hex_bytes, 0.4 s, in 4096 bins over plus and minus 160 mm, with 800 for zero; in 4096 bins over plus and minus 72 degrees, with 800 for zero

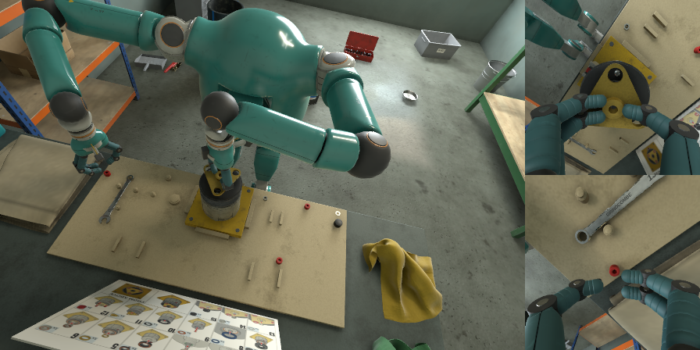R -408 712 502, 0 100 0, -73 0 -68, 22, tips 0 -20 129, 12 19 131, -12 19 131. L -41 584 405, 0 100 5, 40 5 -91, 20, tips 0 21 129, 12 -15 131, -12 -16 131. Base. Camera 766, 10 81 58, 99 -12 0

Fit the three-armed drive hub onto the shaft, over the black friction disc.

800800800800800800D388008008008008008008008008007FC808870800800800F5B800800800800800800800800800800800800
